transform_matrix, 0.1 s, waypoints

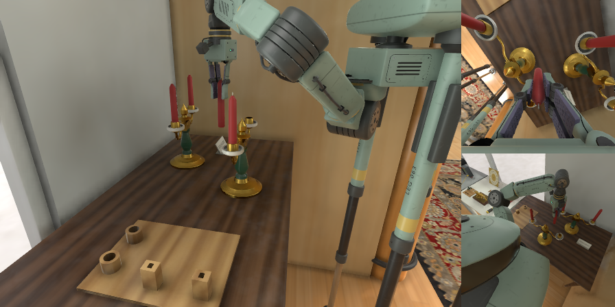R 588 -108 300, 0 0 -100, 76 -65 0, 18. Base. Camera 567 716 440, -1 -92 -38, -100 1 0
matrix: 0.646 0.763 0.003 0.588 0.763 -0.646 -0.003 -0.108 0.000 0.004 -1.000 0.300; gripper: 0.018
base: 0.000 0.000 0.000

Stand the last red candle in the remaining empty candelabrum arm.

matrix: 0.660 0.751 -0.001 0.528 0.751 -0.660 -0.005 -0.158 -0.005 0.002 -1.000 0.320; gripper: 0.010
